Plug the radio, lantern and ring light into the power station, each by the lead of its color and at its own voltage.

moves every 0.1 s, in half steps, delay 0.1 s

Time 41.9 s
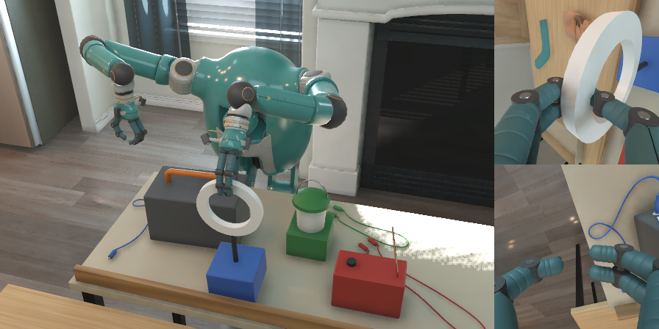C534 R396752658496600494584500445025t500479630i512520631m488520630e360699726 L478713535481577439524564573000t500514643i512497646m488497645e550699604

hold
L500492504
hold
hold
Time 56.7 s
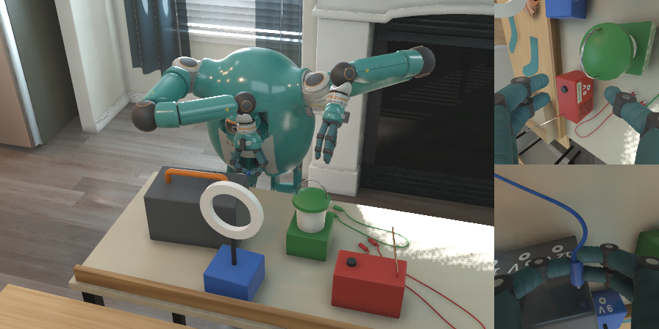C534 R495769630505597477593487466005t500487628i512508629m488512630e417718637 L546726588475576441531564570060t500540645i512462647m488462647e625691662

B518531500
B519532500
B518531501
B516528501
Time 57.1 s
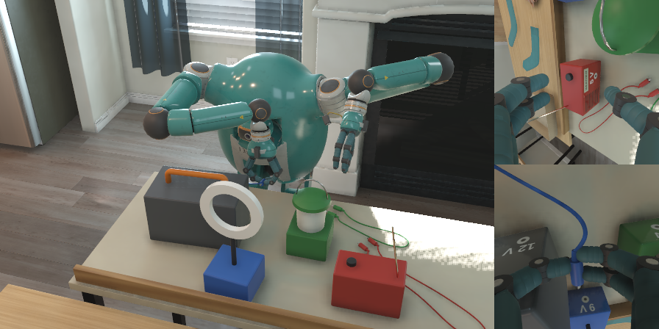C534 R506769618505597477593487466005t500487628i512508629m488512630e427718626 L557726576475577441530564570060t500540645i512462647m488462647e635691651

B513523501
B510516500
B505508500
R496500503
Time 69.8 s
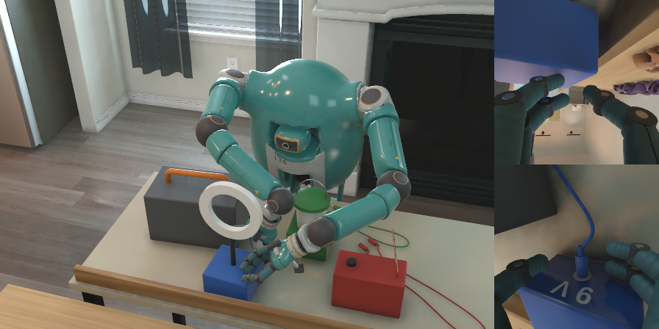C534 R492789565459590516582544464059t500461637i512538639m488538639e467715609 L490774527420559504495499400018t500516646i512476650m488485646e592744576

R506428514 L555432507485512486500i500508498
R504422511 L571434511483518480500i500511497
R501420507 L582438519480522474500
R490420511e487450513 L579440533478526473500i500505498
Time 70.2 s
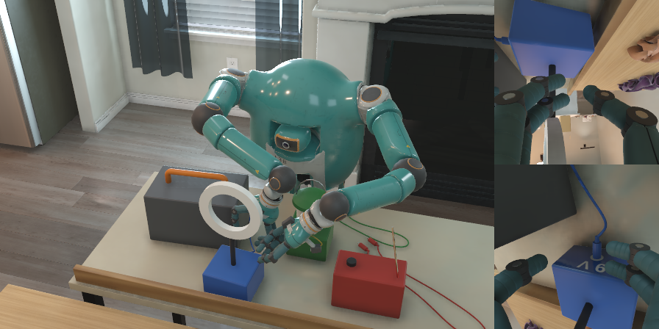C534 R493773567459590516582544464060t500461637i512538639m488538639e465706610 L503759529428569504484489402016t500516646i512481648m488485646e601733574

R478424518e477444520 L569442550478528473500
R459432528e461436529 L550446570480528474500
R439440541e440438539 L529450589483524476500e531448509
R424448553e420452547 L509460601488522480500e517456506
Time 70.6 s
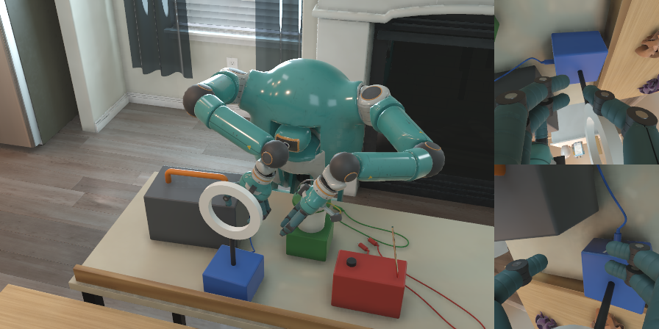C534 R486756572459590516582544464060t500461637i512538639m488538639e459694615 L517746542443582503462477410014t500516646i512484647m488485646e611721575

R417450559501500498500e418448560 L495462607490520484500e503460504
R413454561e423446569 L484472611494516486500e496482500
R410452562e425456574 L476472613496512489500e477470497
R409454564e424472576 L472474613498510490500e466464496
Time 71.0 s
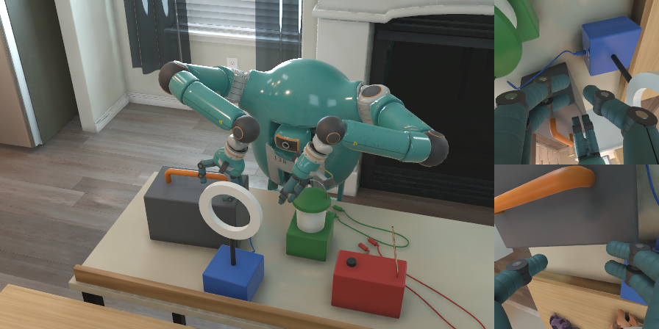C534 R468745585459590515583543464060t500461637i512538639m488538639e442682628 L516739565453588503448476418014t500516646i512484647m488485646e613713576

R409454564e429478578 L470476613497510492500e460464495
R410452562e443470586 L473478603497510492500e457468496
R413454561e447478587 L477480589497508492500
R436464546e460490565 L485486560498506495500
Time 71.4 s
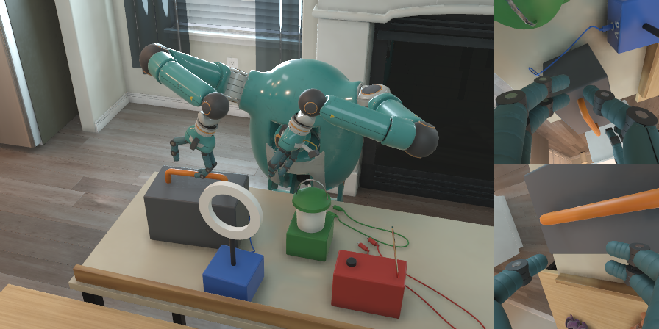C534 R448735599459590515583543464060t500461637i512538639m488538639e427676646 L510733589460591504441477423014t500516646i512484647m488485646e605706576

R469486520 L494496526
hold
R502502496502502501500
hold
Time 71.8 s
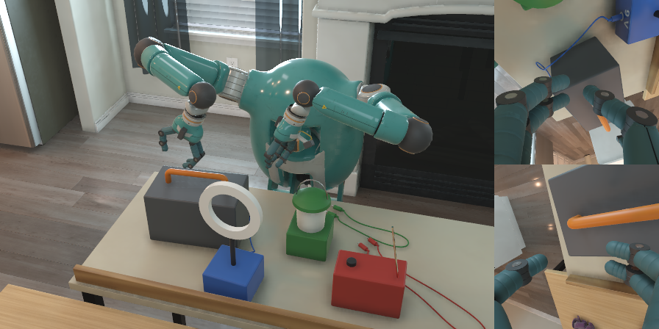C534 R442732603459590516582544464060t500461637i512538639m488538639e422674655 L509732594461592504439478424014t500516646i512484647m488485646e601703576

hold
hold
L498500499
hold
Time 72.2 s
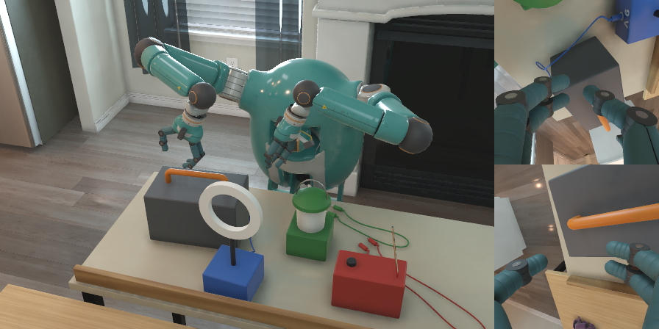C534 R442732603459590516582544463060t500461637i512538639m488538639e422674654 L509732594461592504439478424014t500516646i512484647m488485646e601703576

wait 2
Lt500504501i500497501m500496501
Lt500519505i500482505m500481505
Lt500540505i500462505m500465505
Lt500549500i500454500m500450500
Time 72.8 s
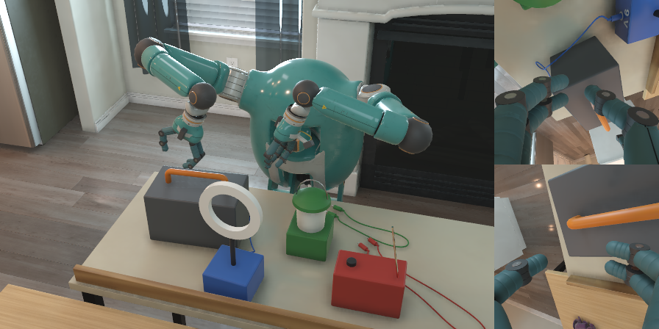C534 R442732603459590516582544463060t500461637i512538639m488538639e422674654 L509732594461592505439478424023t500520647i512481648m488481648e601703576

Lt500543495i500457495m500460496
Lt500527494i500472494m500471494
Lm500486496
hold
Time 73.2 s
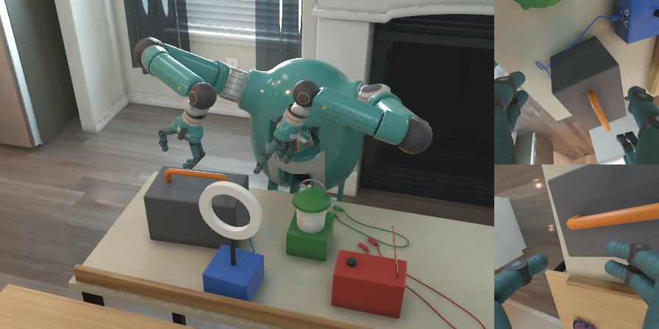C534 R442732603459590516582544463060t500461637i512538639m488538639e422674654 L509732594461592505439478424122t500571647i512432648m488433648e601703576

Lt500499500i500500499m500499500
R483492512 L498498508t500490500i500509500m500510500
R458478530 L495496522500502500500t500488500i500512500m500512500
R451474536 L493496523t500489499i500512500m500511499
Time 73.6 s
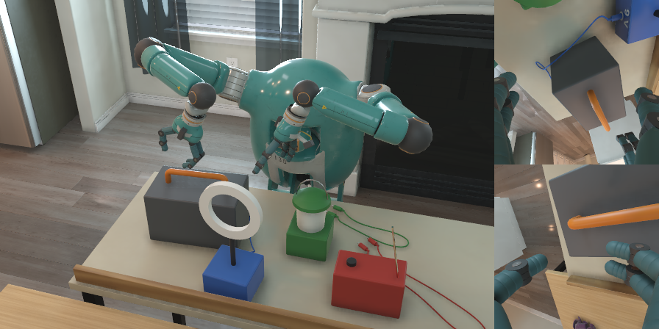C534 R441731604459590516582544464060t500461637i512538639m488538639e421675656 L509732595461592505439478424126t500573646i512429647m488429647e601702576

R461480528 L496498512t500492499i500511500m500510499
R479490514 Lt500493500i500511500m500511500
R493496505 Lt500494500i500512500m500512500
Lt500494500i500511500m500513500
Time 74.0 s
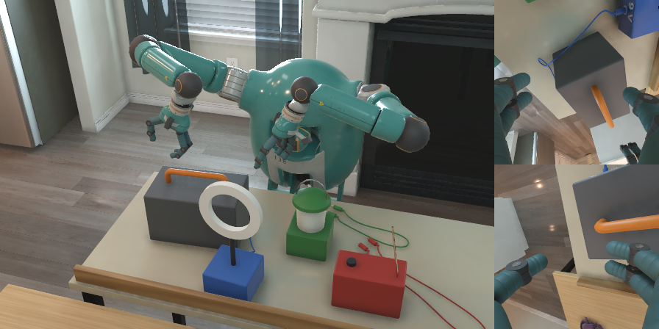C534 R433727610459590516582544463060t500461637i512538639m488538639e416676664 L508731598461592505439478424099t500560646i512444647m488443646e599702576

R500500500 Lt500493500i500512496m500512496
L499500502t500493500i500512491m500512491
Lt500492500i500513486m500513485
Lt500491497i500511487m500511487
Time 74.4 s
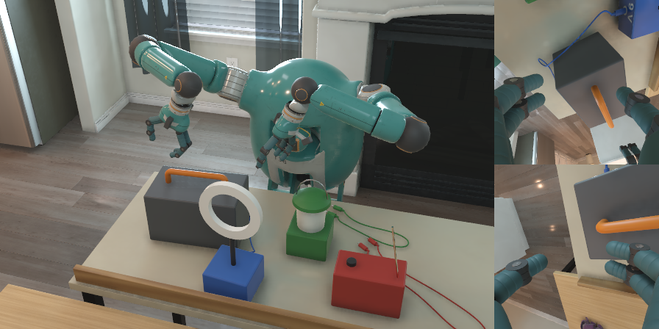C534 R432727610459590516582544463060t500461637i512538639m488538639e416676664 L508731598461592505439478424076t500552646i512459643m488459643e599702576

Lt500491494i500511492m500511492
Lt500490490i500510496m500510497
Lt500489488i500509499m500506500 B500502503
Lt500488489m500505500 B500507509
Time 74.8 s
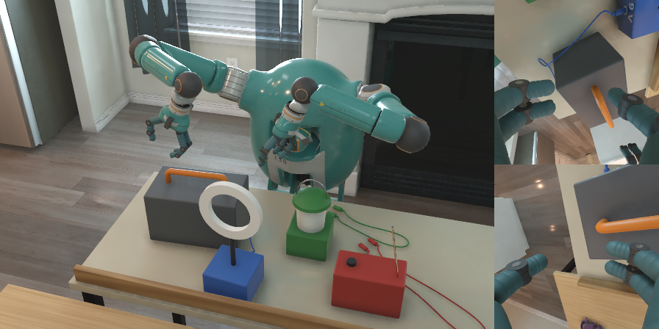C534 R433727610459590516582544463060t500461637i512538639m488538639e416676664 L508731598461592505438478424051t500541641i512472631m488473631e599702576

Lt500491493i500505500m500505500 B501514517
L505500498500500500500t500493497 B501521525
Lt500494499 B501526532
Lt500495500 B501530537
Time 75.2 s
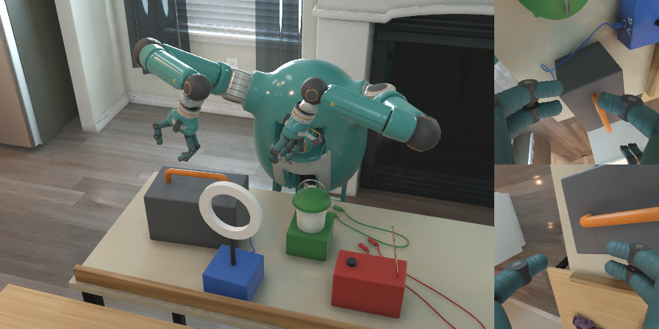C534 R441727603459590514584544467060t500461637i512538639m488538639e422676656 L517731595461592503442478422033t500529630i512479631m488479631e609702577

B501533540
L500500500t500494498i500504498m500503498 B501535542
Lt500499500i500501500m500501500 B501535543
Lt500496498i500503499m500503499 B501534542
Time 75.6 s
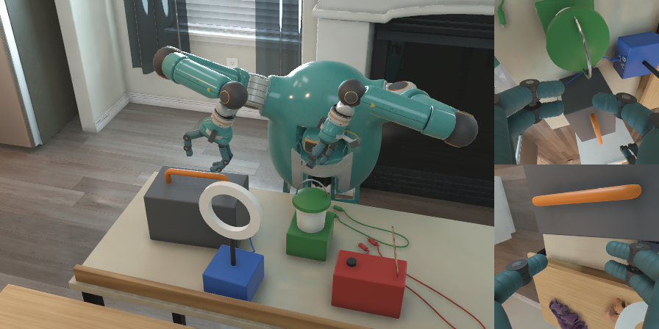C534 R465727588457590509587544477060t500461637i512538639m488538639e440676638 L541731588461592498452478415026t500523629i512481630m488480630e635702581

Lt500499501i500498501m500499501 B501532540
B500529536
Lt500500501 B500525531
B501520525
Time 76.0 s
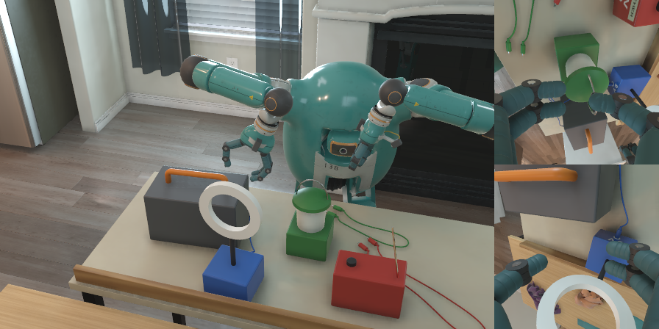C534 R491727575456590504589544488060t500461637i512538639m488538639e460676622 L567731585461592494462478410022t500521629i512481630m488481630e661702589

Lm500499500 B501515518
B501508510
hold
hold
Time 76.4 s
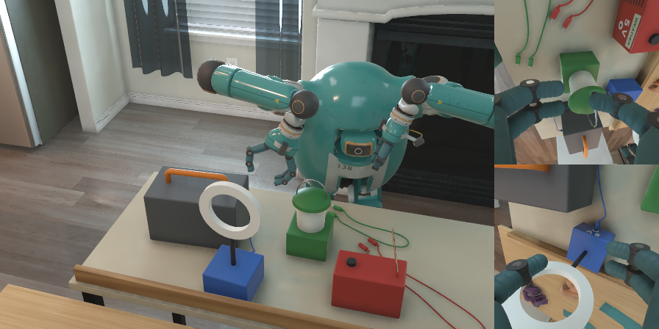C534 R505727570456590502589544493060t500461637i512538639m488538639e471676616 L580732584462592492468478408023t500521629i512480631m488480631e672702594

hold
hold
hold
hold
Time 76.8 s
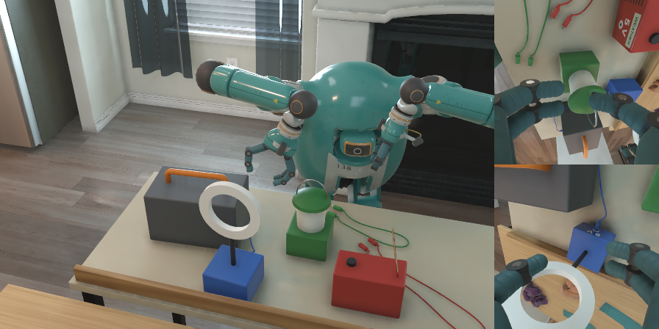C534 R504727570456590502590544493060t500461637i512538639m488538639e470676616 L579731584462592492467478408024t500521629i512480631m488480631e672702594

hold
L497530496498512490500
L497562492497524480500
L496588487491532478500
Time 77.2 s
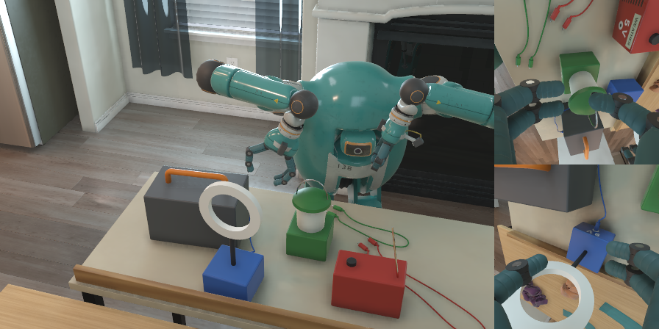C534 R504727570456590501590544493060t500461637i512538639m488538639e470676616 L579734584464593492464478409024t500521629i512480631m488480631e671702593

L496600485481536479500
L496610487478540478500e479538485
L496614487483542476500e470538485
L495612484501542467500
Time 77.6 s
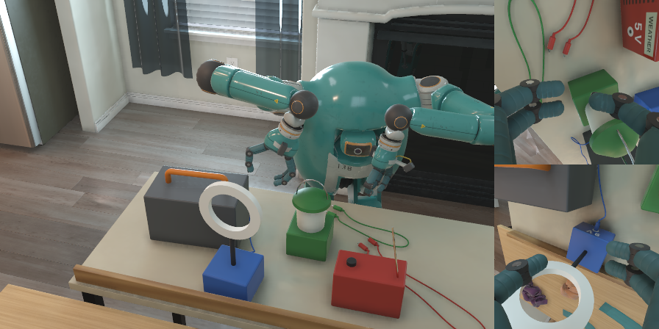C534 R504727570456590502590544493060t500461637i512538639m488538639e470676616 L578755581478597489438477425024t500521629i512480631m488480631e665711590

L493606483519538458500
L494590486527530460500
L496572489528522467500
L498546495517512480500
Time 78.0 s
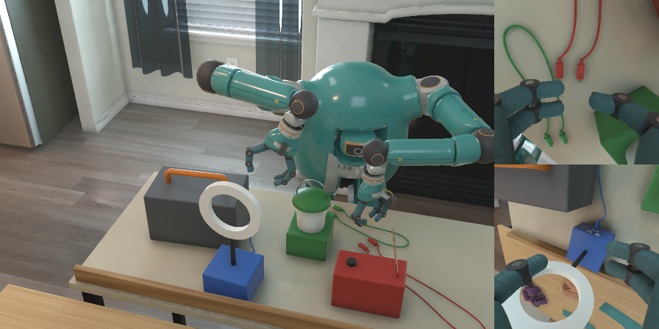C534 R504727570456590502590544493060t500461637i512538639m488538639e470676616 L577778578503600501416503445024t500521629i512480631m488480631e651719585

L499528497507506490500
L501512498
hold
hold
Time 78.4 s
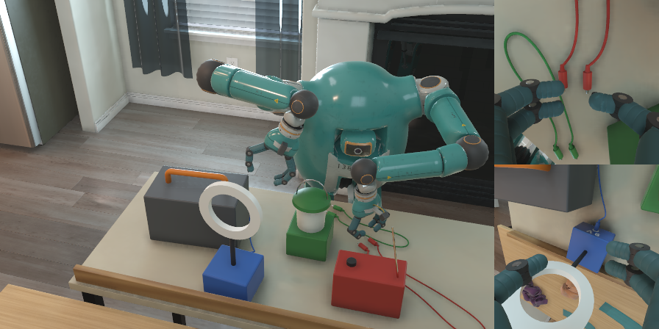C534 R504727570456590501590544493060t500461637i512538639m488538639e470676616 L578786578513599509414516452024t500521629i512480631m488480631e644723585

hold
hold
L495524497503494499500
L489550495504490497500
L491562495502490496500
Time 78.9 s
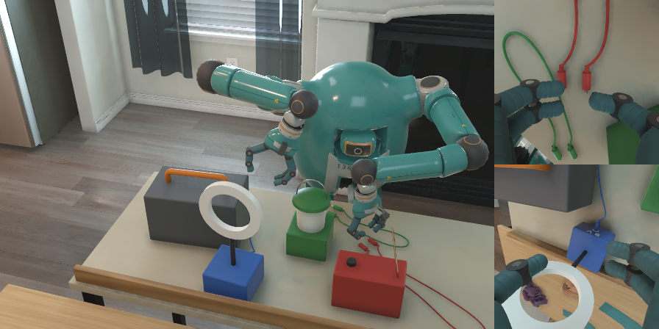C534 R504727570456590501590544493060t500461637i512538639m488538639e470676616 L577787577513599510415516450024t500521629i512480631m488480631e643724585

L496556498502492496500
L502542501e495518502
L501530503
L496518498496500503500
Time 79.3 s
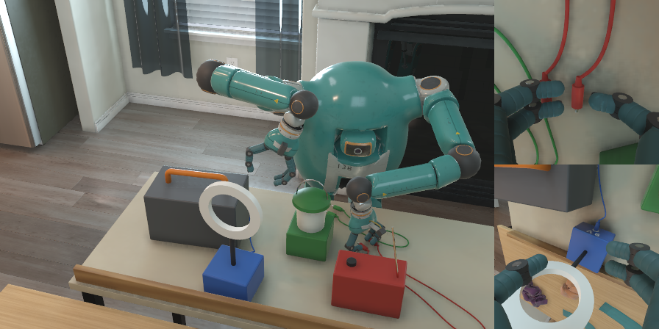C534 R504727570456590502590544493060t500461637i512538639m488538639e470676616 L576799577515598513418520446024t500521629i512480631m488480631e640731585

L490512493495500506500
L487506491492500512500
L488506492490500515500
L492508494490500515500
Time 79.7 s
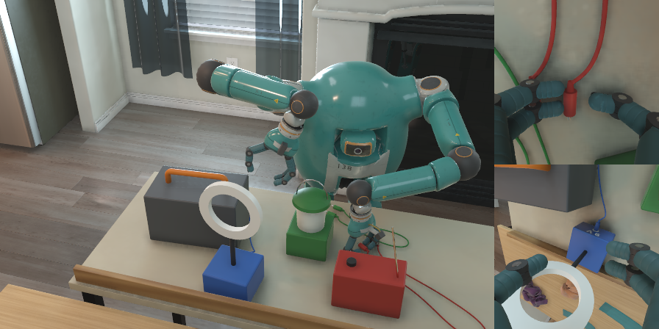C534 R504727570456590502590544493060t500461637i512538639m488538639e470676616 L574802576511599509418514445023t500520629i512480631m488480631e641732585

L493508496491500513500t500501501
hold
L498504499t500503502
L498504499t500503502
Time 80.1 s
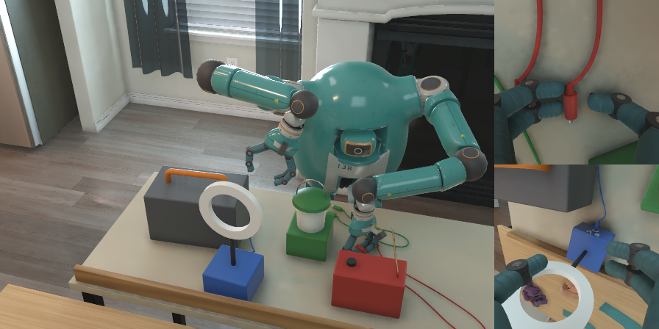C534 R504727570456590501590544493060t500461637i512538639m488538639e470676616 L573803575502600503417503444022t500519628i512480630m488480630e645733586

Lt500504502
Lt500499502i500504500m500504500
Lt500497501i500505500m500505500
hold
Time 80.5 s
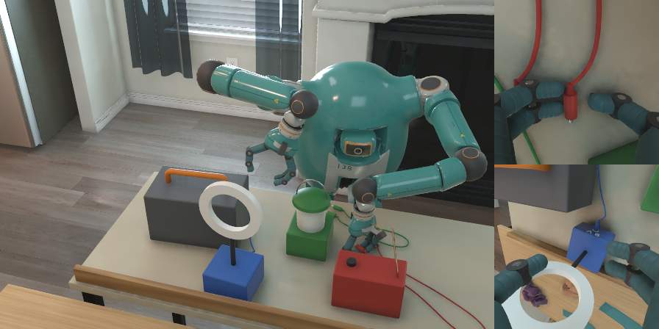C534 R504727570456590502590544493060t500461637i512538639m488538639e470676616 L573803575501600503417503444022t500520628i512480630m488480630e645733586

Lt500497501i500505500m500505500
Li500505500m500505500
Lt500498501i500505500m500505500
Lt500497501i500505500m500505500
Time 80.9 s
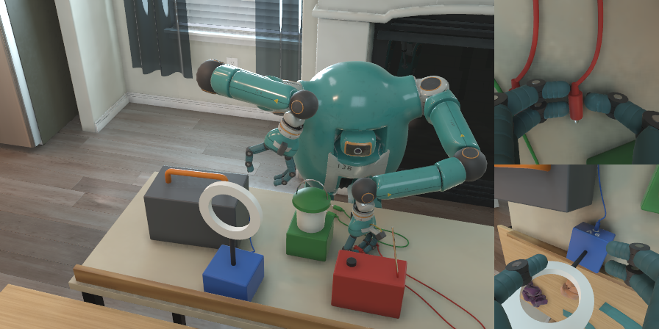C534 R504727570456590502590544493060t500461637i512538639m488538639e470676616 L572803574501600503417502444013t500516629i512486630m488486630e645733586

Lt500502501i500505500m500502500
Lt500498499i500502499m500502499
Lt500491494i500507495m500508495
Lt500484490i500512492m500513492
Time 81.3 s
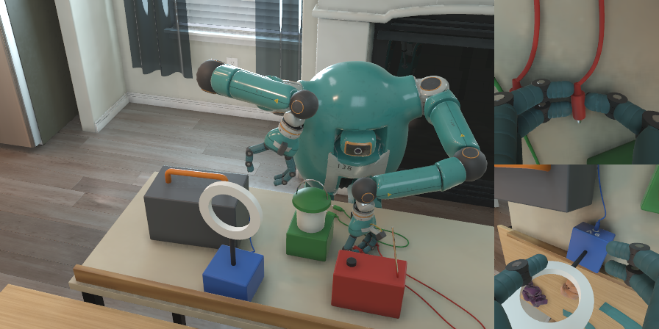C534 R504727570456590502590544493060t500461637i512538639m488538639e470676616 L572803574501600503417502444010t500516629i512490631m488489631e645733586

Lt500483489i500514491m500514491
Lt500483490i500515492m500515492
L500492500
L500480500
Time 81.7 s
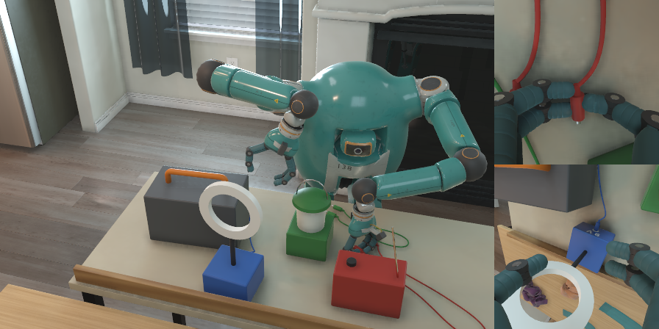C534 R504727570456590502590544493060t500461637i512538639m488538639e470676616 L572803575501600503417503444006t500513627i512491629m488490629e645733586

L500464500t500483490i500515491m500516491
L500456500
L500460500
L500470500
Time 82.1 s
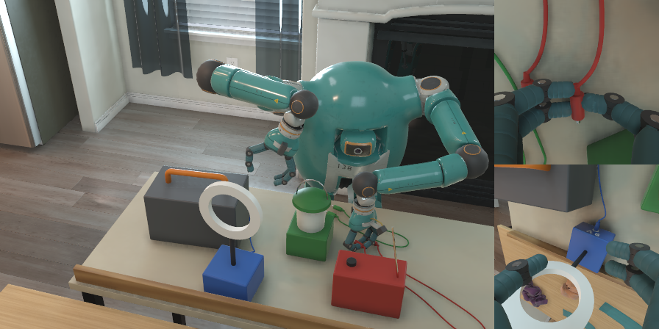C534 R504727570456590502590544493060t500461637i512538639m488538639e470676616 L573796575502600503417503444005t500513628i512491630m488490630e645730585

L500484500
hold
hold
hold
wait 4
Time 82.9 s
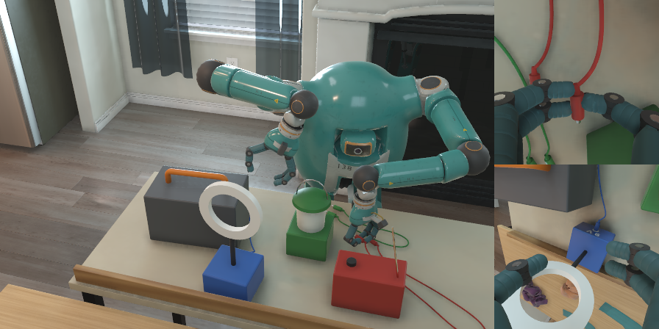C534 R504727570456590502590544493060t500461637i512538639m488538639e470676616 L573792575502600503417503444005t500513628i512491630m488490630e646728585

R526510480506484492500 L500500496499480502500
R551522456513466482500 L498500490497456501500
R571530439517454475500 L499498484496440500500e498494499
R581534433516448472500 L497496483496432500500e498492499
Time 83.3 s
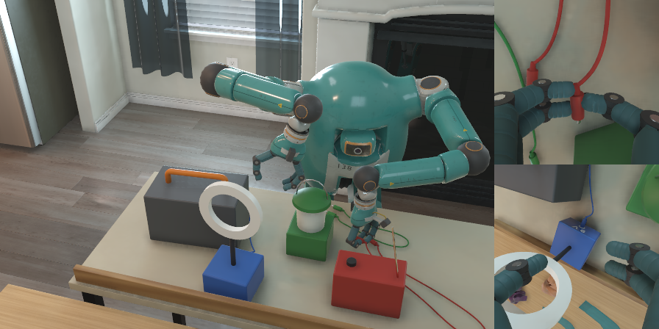C534 R511730564464593501593536511060t500461637i512538639m488538639e473677612 L572792573501600502431502428005t500513628i512491630m488490630e646728585

R587536430514442469500 L497496483496428500500e498496499
R589538426510438467500 L497498483496426500500
R590540424506438470500 L497496483497424501500
R590540424502438470500e550538449 L496496482496424503500
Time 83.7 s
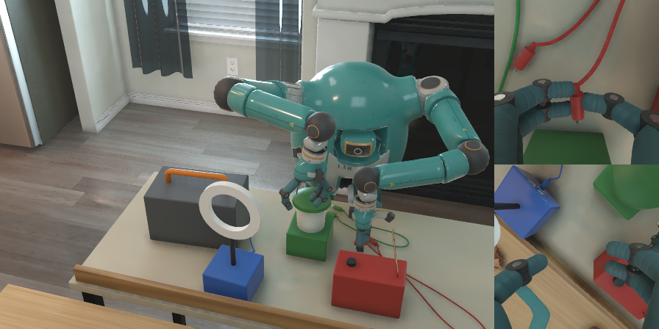C534 R531738549486599501584511553060t500461637i512538639m488538639e482682601 L572791569500600500478500403005t500513628i512491630m488490630e645727585

R589542426500436469500e549542455 L497496483496424503500
R586544427496436469500e552548455 L497496483496424503500
R586550427491436469500e550558458 L497498483496424503500
R583556430489438470500e553562462 L498498481496424503500
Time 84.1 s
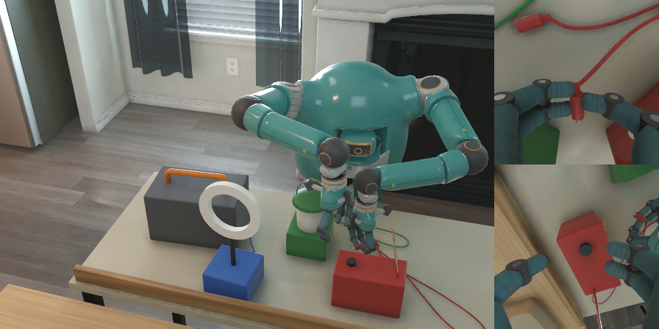C534 R551747533509600500552495586060t500461637i512538639m488538639e494691590 L571791566499600498534499406005t500513628i512491630m488490630e645728585

R575558435485444472500e550564467 L497496480496424503500
R566558444486450475500e551560474 L496498482496424503500
R550556458488462480500 L496502485498430504500
R535544471488474487500 L496506485498440504500
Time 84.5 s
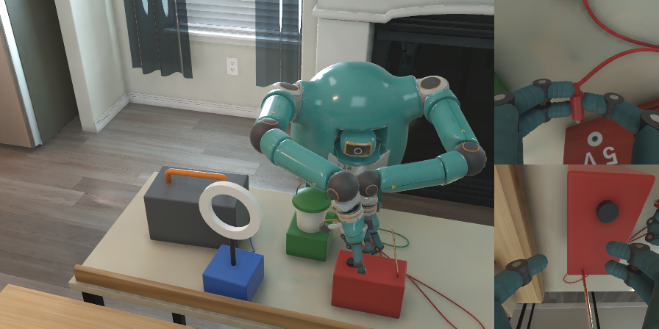C534 R567760520530595500513496599060t500461637i512538639m488538639e506705583 L570790562499600496579498438005t500513628i512491630m488490630e643728585

R517532484492486494500 L497514487498454504500
R508520493 L496518489499470502500
R501510498 L500516491499484502500
L500514496
